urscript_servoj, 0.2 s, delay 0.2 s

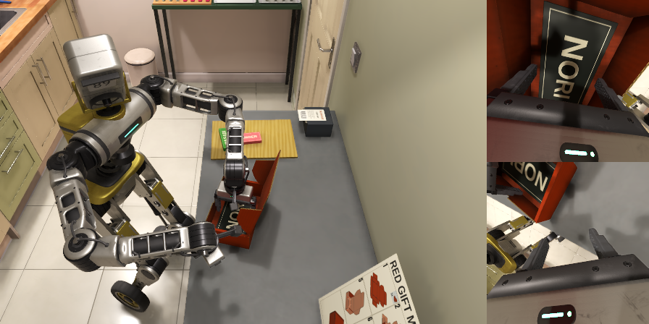R joints 88 42 -78 73 108 -98 -24, 503 -209 127, -18 35 -92, 82 -47 -34, 76. L joints 86 11 -91 77 87 -87 -14, 483 8 36, 0 0 -100, -98 -18 0, 110. Torso joints 373. Base. Camera 824 -672 1053, -29 64 -71, 91 42 0
servoj([1.5291, 0.7348, -1.3542, 1.2719, 1.8912, -1.7038, -0.4206]) # right
rq_move(78) # right
servoj([1.5076, 0.1985, -1.5869, 1.3400, 1.5153, -1.5269, -0.2419]) # left
rq_move(1) # left
set_torso([0.373])
set_base([0.000, 0.000, 0.0000])

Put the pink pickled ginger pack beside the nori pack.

servoj([1.5245, 0.7361, -1.3554, 1.2752, 1.8892, -1.6983, -0.4211]) # right
servoj([1.6133, 0.2698, -1.5177, 1.5168, 1.6059, -1.6341, -0.1361]) # left
rq_move(8) # left
set_torso([0.376])
set_base([0.000, 0.000, -0.0001])
